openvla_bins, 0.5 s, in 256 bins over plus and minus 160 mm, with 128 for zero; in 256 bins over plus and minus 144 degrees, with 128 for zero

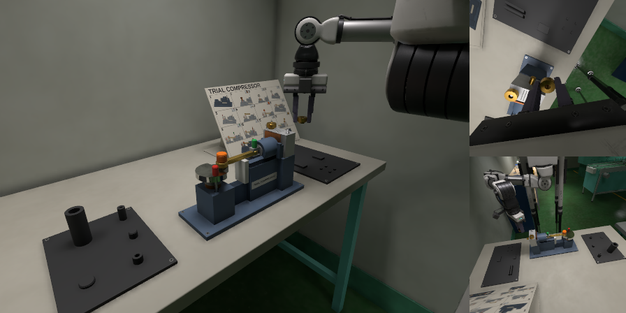R 194 -111 736, 3 92 38, 97 6 -22, 27. Base. Camera 382, -2 -93 -38

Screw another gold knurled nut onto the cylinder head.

94 128 96 127 100 117 35 128 128 128
